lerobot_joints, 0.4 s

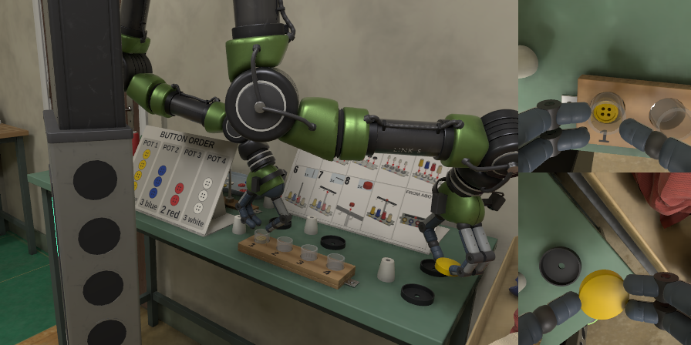R joints 33 -1 91 35 -103 70, 402 -365 93, -1 -4 -100, -17 -98 4, 33, tips 0 -27 129, 12 23 130, -12 23 130. L joints -52 -23 102 12 -42 161, 238 -3 46, -2 4 -100, 43 -90 -4, 22, tips 0 20 129, 12 -19 131, -12 -19 130. Torso joints 845. Base. Camera -186 -779 429, 45 85 -27, 89 -46 3
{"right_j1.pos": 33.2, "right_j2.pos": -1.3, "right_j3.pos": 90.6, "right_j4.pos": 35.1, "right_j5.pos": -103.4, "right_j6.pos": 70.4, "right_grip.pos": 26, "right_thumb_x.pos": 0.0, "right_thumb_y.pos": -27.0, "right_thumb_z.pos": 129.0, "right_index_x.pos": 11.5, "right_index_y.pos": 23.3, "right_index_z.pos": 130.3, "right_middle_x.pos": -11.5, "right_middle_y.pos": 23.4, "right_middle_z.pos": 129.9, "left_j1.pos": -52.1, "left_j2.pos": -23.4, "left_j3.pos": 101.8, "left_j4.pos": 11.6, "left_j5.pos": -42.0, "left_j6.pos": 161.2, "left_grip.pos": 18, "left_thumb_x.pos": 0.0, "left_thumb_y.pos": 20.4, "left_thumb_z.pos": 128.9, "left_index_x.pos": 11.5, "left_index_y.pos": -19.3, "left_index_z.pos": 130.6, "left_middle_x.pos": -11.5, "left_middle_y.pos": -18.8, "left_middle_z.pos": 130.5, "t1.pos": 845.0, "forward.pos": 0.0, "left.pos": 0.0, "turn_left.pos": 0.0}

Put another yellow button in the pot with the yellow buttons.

{"right_j1.pos": 33.2, "right_j2.pos": -1.3, "right_j3.pos": 90.6, "right_j4.pos": 35.0, "right_j5.pos": -103.4, "right_j6.pos": 70.4, "right_grip.pos": 14, "right_thumb_x.pos": 0.0, "right_thumb_y.pos": -22.8, "right_thumb_z.pos": 127.7, "right_index_x.pos": 11.5, "right_index_y.pos": 18.6, "right_index_z.pos": 128.6, "right_middle_x.pos": -11.5, "right_middle_y.pos": 18.2, "right_middle_z.pos": 127.6, "left_j1.pos": -28.0, "left_j2.pos": -25.0, "left_j3.pos": 106.6, "left_j4.pos": 26.5, "left_j5.pos": -54.1, "left_j6.pos": 133.0, "left_grip.pos": 19, "left_thumb_x.pos": 0.0, "left_thumb_y.pos": 20.6, "left_thumb_z.pos": 129.9, "left_index_x.pos": 11.5, "left_index_y.pos": -19.3, "left_index_z.pos": 130.5, "left_middle_x.pos": -11.5, "left_middle_y.pos": -19.8, "left_middle_z.pos": 130.4, "t1.pos": 845.0, "forward.pos": 0.1, "left.pos": 0.0, "turn_left.pos": 0.0}
